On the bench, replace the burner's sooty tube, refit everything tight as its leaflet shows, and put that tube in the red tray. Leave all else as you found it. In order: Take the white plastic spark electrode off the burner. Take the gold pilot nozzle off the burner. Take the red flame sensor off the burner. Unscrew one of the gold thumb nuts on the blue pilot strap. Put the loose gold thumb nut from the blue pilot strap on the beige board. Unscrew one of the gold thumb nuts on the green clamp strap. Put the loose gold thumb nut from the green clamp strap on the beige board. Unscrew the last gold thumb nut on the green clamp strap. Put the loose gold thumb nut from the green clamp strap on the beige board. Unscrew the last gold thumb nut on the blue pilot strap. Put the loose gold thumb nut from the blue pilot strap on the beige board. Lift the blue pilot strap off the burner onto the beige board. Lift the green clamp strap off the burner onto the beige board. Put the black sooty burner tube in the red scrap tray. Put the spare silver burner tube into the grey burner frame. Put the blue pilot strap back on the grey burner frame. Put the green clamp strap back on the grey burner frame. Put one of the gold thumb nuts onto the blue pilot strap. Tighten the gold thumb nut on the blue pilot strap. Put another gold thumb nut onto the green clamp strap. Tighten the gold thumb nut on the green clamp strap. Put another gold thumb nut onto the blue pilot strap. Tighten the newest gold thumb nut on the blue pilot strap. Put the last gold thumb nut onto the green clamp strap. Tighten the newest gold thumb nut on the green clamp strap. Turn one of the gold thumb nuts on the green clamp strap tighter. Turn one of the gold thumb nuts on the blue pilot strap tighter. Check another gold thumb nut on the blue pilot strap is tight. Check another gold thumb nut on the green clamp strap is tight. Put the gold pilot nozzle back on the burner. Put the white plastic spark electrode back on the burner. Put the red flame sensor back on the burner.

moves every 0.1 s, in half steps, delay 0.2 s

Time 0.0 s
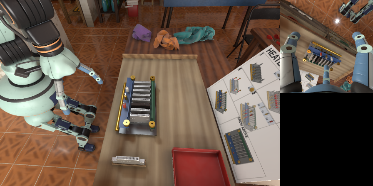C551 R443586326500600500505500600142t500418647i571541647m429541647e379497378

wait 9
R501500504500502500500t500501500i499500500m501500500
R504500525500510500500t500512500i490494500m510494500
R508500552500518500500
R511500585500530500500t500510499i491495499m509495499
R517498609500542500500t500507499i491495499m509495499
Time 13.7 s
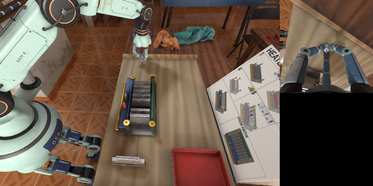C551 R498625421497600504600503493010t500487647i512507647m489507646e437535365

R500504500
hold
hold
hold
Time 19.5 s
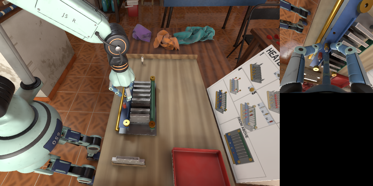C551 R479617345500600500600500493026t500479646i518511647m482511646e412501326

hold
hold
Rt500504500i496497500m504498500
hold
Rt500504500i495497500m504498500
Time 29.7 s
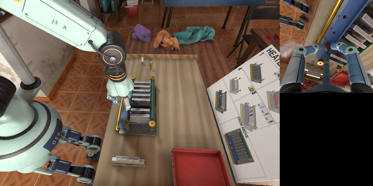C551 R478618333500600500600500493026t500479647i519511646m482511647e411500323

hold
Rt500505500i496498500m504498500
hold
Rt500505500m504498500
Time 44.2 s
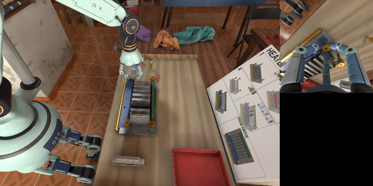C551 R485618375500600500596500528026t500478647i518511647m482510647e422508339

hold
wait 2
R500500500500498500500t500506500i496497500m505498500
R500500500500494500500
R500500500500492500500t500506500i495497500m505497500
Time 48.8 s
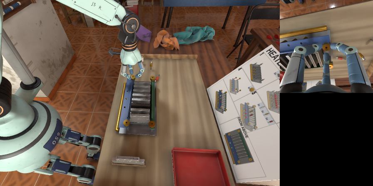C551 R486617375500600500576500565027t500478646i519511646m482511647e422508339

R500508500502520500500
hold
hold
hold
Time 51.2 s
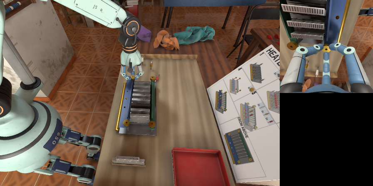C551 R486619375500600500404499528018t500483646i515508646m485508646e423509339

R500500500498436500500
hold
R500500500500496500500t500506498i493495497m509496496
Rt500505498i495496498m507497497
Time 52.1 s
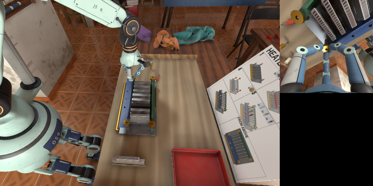C551 R486619375500600500405500468019t500482646i515508646m485508646e423509339

R500492500500588500500
R500496500500606500500i502502500m498502500
R500500500500608500500t500499500m498501500
R500500500502608500500t500499500m499501500
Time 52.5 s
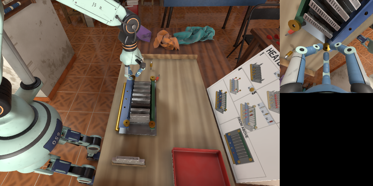C551 R486617375500600500400500502022t500480646i517509646m483509646e422508339

R500500500502610500500t500499500
R500500500500612500500
R500500500500610500500
R500500500500610500500i501500500
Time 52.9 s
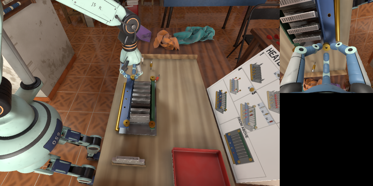C551 R486617375500600501434500575025t500479646i518510646m482510646e422508339

R500500500500610500500
R500500500500608500500
R500500500500608500500
R500500500502608500500
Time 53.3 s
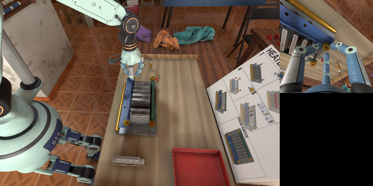C551 R486617375500600500522500598026t500479646i518510646m482510646e422508339

R500500500502610500500
R500500500500610500500
R500500500500608500500
R500500500502610500500
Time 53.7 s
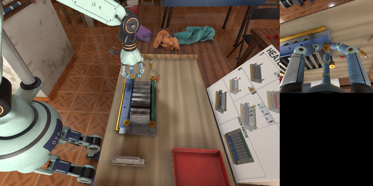C551 R486617375500600500587500550026t500479646i519510646m482510646e422508339

R500500500502608500500
R500500500500610500500
R500500500500610500500
R500500500502608500500
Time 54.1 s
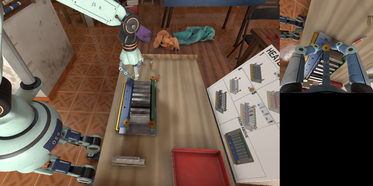C551 R486617376500600500598500480026t500479646i519510646m482510646e422508339

R500500500502608500500
R500500500500608500500
R500500500500610500500
R500504500500610500500
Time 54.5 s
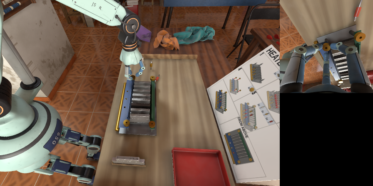C551 R486617376500600500551500414026t500479646i519510646m482510646e422508339

R500508500500602500500
R500508500500562500500
R498506500500522500500
hold
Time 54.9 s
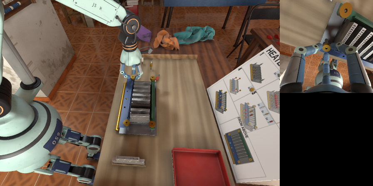C551 R486618376500600500473500404026t500479646i519510646m482510646e422508339

R500502500
hold
hold
R500500500500498500500t500504500i497498500m504498500
R500500500500494500500
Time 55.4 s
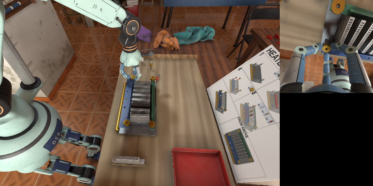C551 R486619376500600500463500407026t500479646i519510646m482510646e423509339

R500500500500492500500t500504500i496498500
R500500500500490500500t500499500i496498500m499500500
R500502500500480500500t500502499i498499499m503498499
R500502500500462500500t500506498i494497497m508496497
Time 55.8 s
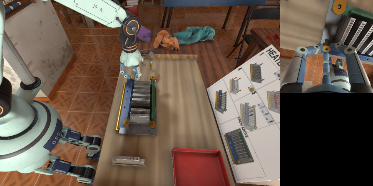C551 R486619376500600500467500406021t500482647i517509646m484509647e423509339

R500500500500430500500t500507497i494496496m509496496
R500500500500400500500
R500502500500388500500i494494497m509497496
R502500500500386500500i493494496m510497495
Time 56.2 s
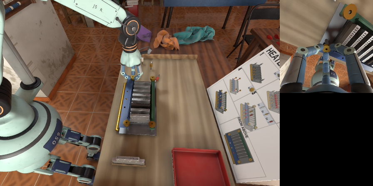C551 R485619376500600500498500400019t500483646i515510646m484508646e423509339

R502500500500386500500t500506498i492493496m511496495
R502500501500386500500t500507497i492493495m512496495
R500500502500388500500t500505498i495495497m509498497
R500502502500386500500t500504498i496496498m507499497
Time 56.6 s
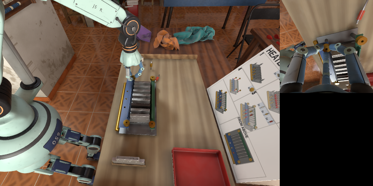C551 R485619375500600500575500433018t500483646i515509646m485507646e423509339

R500502502500384500500i497496498m508499497
R500502502498384500500
R500502502498386500500
R500502502500386500500
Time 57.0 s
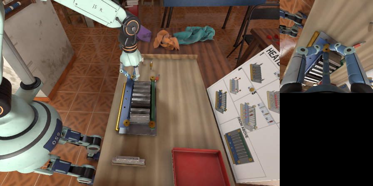C551 R486619375500600500599500513018t500483646i515508645m485508646e423509339

R500502500500386500500
R500502500500386500500
R499502502500388500500
R499500502498384500500
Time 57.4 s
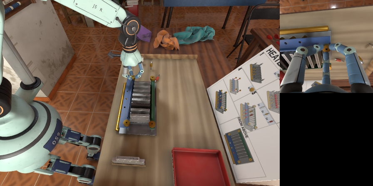C551 R486619375500600500553500585018t500483646i515508645m485508646e423509339

R498500500498386500500
R498502500500388500500
R498502500500386500500
R498502500498386500500
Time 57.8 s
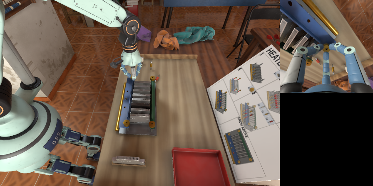C551 R486619375500600500471500596018t500483646i515508645m485508646e423509339

R500502500498386500500
R500502500500386500500
R500502498500386500500
R500502498500394500500
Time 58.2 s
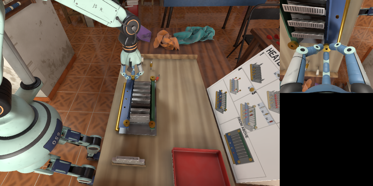C551 R486619376500600500408500540018t500483646i516508645m486508646e423509339

R500502498500434500500
R500502498500476500500
hold
hold
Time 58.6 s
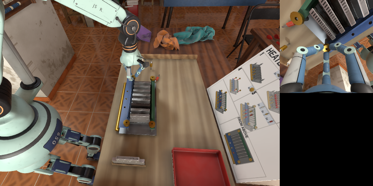C551 R486619376500600500405500470018t500483646i516508645m486508646e423509339

R500498498t500503499i497498499m505499498
R500494498500508500500t500501500i499499500m502500500
R502492500500548500500t500499500i501501500m499501500
R502494500500590500500t500497500i503502500m497501500
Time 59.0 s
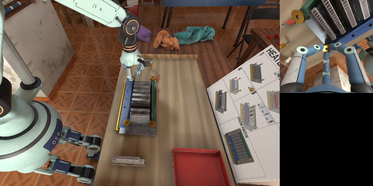C551 R485618376500600500405500469017t500483646i515508645m486508646e422508339

R500498500500608500500i502502500m495502500
R500498500500614500500t500497501i502502501
R500498500500614500500
R500500500500612500500
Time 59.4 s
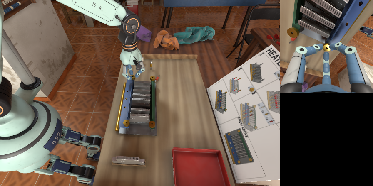C551 R486617375500600500403500523021t500481646i517509645m484509646e422508339

R500500500500612500500t500499500
R500500500500612500500
R500500500502612500500
R500500500502610500500i501501500
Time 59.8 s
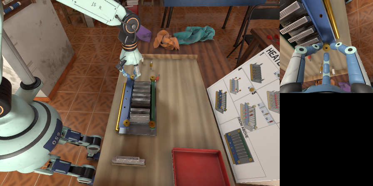C551 R486617375500600500455500589025t500479647i518510646m482510646e422508339

R500500500500612500500
R500500500500612500500
R500500500502614500500
R500500500502614500500
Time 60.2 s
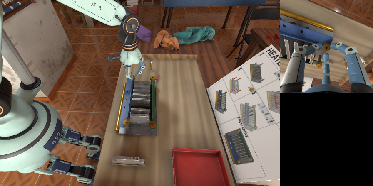C551 R486617375500600500537500593026t500479646i518511646m482510646e422508339

R500500500500612500500
R500500500500610500500
R500500500502612500500
R500500500502612500500
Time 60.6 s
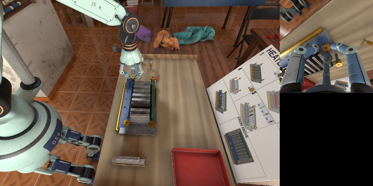C551 R486617375500600500594500533026t500479646i519511646m482510646e422508339

R500500500500612500500
R500502500500614500500
R500504500502612500500
R500508500502604500500
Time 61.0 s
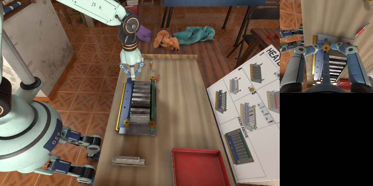C551 R486617375500600500581500441026t500479646i519511646m482510646e422508339

R500508500500564500500
R500506500500522500500
R500502500500504500500
hold
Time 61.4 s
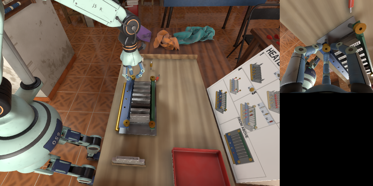C551 R486618375500600500534500406026t500479646i519511646m482510646e423509339

hold
R500500500500496500500t500505500i496498500m503498500
R500502500500494500500
R500502500500492500500m503498500
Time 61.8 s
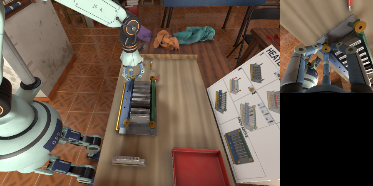C551 R486619375500600500532500405026t500479646i519511646m482510646e423509339

R500502500500490500500t500499500i496498500m499501500
R500502500500478500500t500502499i498499499m502499499
R500502500500462500500t500506497i495496497m507497497
R500500500500432500500t500508497i494495496m509495496
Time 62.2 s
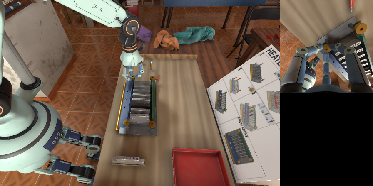C551 R486619376500600500538500407021t500482647i516509647m483509647e423509339

R500500500500406500500
R500500500500394500500
R500500500498392500500t500507497i493494496m510496496
R500500500498392500500t500508496i492493495m511495495
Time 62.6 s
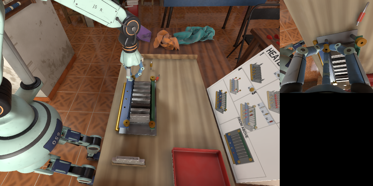C551 R486619375500600500577500436019t500483646i514509646m484509646e423509339

R500500500500392500500i491493495
R500500500500392500500
R500500500500392500500
R500500500500392500500t500508497
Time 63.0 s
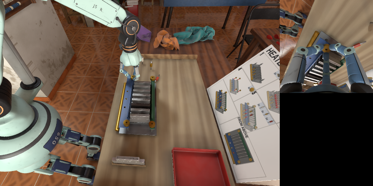C551 R486619375500600500597500523018t500483646i514509646m484509646e423509339

R500500500500392500500
R500500500498394500500
R500500500498392500500
R500500500500392500500
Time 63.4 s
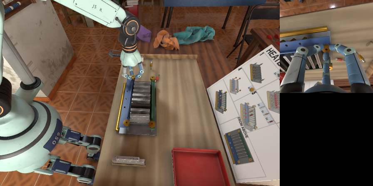C551 R486619375500600500559499581019t500483646i514509646m484509646e422508339

R500500500500392500500
R500500500498390500500
R500502500498390500500i492492495m511495495
R500502500500392500500
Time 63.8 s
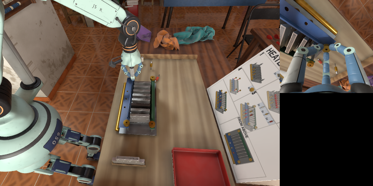C551 R486619375500600500481500598018t500483646i514509646m484509646e423509339

R500500500500394500500
R500500500500392500500
R500500500500398500500
R500500500500438500500
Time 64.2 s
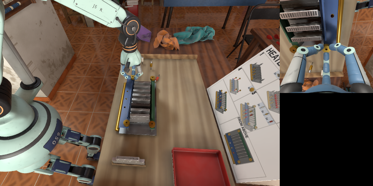C551 R486619375500600500410500544018t500483646i515509646m485509646e423509339

hold
Rt500507497i493494496m509496496
R500502500500500500500t500506497i495495497m507497497
hold
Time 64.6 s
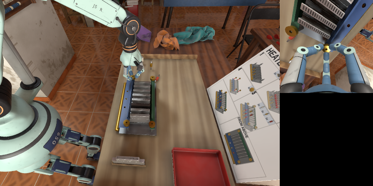C551 R486619375500600500400500507018t500483646i515509646m485509646e423509339

R500500500t500504498i496496498m505498498
R500496500t500502499i498498499m502499499
R500494500500508500500t500499500i501500500m499500500
R500492500500546500500t500497500i503502500m497502500
R500494500500586500500
R500500500500602500500t500497500m498501500
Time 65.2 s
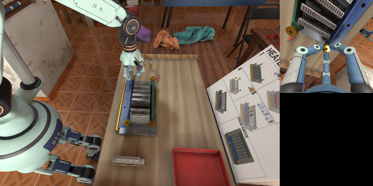C551 R486618376500600500400500510019t500482646i515509646m484509646e422508339

R500506500500598500500
R500510500500562500500m499500500
R500512500500522500500
R500508500
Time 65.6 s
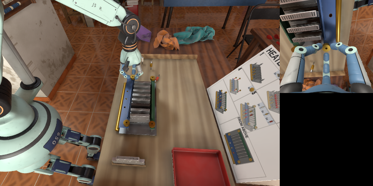C551 R486618375500600500430500571026t500479646i518511646m482510646e422508339

R500504500500500500500
Ri501500500
hold
Rt500504500i497498500m504498500
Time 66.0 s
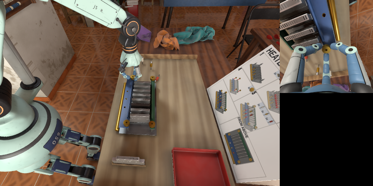C551 R486620375500600500437500578027t500479646i518511646m481511646e423509339

R500498500500496500500
R500498500500494500500t500504500
R500500500500494500500t500499500i497498500m500501500
R500502500500490500500t500502499i499499499m502499499
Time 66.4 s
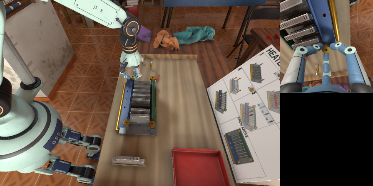C551 R486620375500600500436500577022t500481647i517509646m483509647e423509339

R500502500500478500500t500506498i494496497m508496497
R500500500500462500500t500509496i491495495m511494495
R500500500500434500500t500507497
R500500500500408500500t500507497
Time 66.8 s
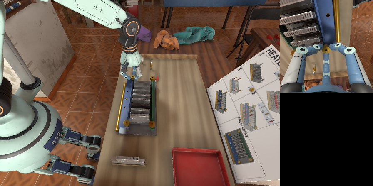C551 R486620375500600500423500564020t500482646i515509646m484509646e423509339

R500500500500398500500i492494496
R500498500500400500500t500508496i490493495m511494494
R500496500500438500500t500509496i489492494m512493494
R500494500t500510496i488492494m513493494
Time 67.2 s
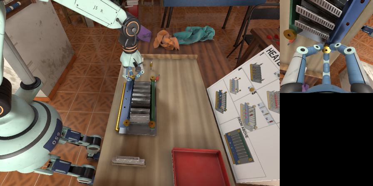C551 R486620375500600500400500506019t500482646i515509646m485509646e423509339

R500492500t500508497i490494495m510494495
R500492500t500507497i492495496m508495496
R500494500
hold
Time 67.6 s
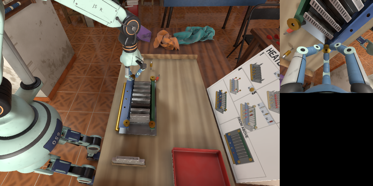C551 R486618375500600500401500488019t500482646i515509646m485509646e422508339

hold
hold
R500488500
R499476502500504500500
R493472520500522500500
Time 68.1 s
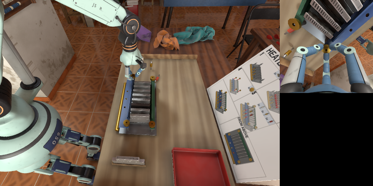C551 R486618375500600500401500488019t500482646i515509646m485509646e422508339

R486472543500546500500
R477480567500570500500
R473490583500588500500t500509496i490494495m511494494
R470498588500596500500t500510496i489493495m512493494
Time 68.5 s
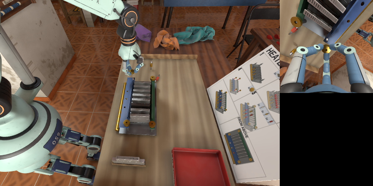C551 R483612382500600500401500513019t500482646i515509646m485509646e420507341

R472506587500600500500t500510495i488493494m513493493
R473524583502602500500
R475544574502600500500
R482568554502596501500
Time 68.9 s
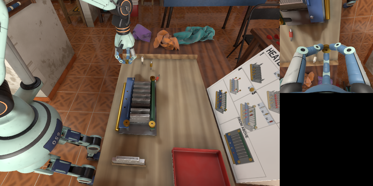C551 R478612399500600499428501569019t500483646i515509646m485509646e420509348

R489582531502586500500
R495572514502554500500
R499552504502518500500
R500532500
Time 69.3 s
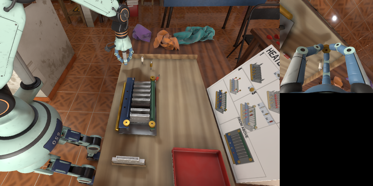C551 R474625411500600499491501600019t500483646i515509646m485509646e424516357

R500522498t500508497i490493495m510494495
Rt500506497i492495496m508495496
hold
R500500500
